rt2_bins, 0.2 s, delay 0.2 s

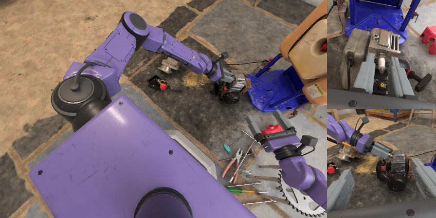R 478 -114 305, 60 77 -20, 80 -59 11, 94. L 651 88 182, 58 -66 -47, -73 -68 4, 24. Camera 92 40 805, 28 26 -92, 69 -73 0

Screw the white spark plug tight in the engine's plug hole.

0 128 128 128 128 128 128 0 128 128 128 83 187 161 189
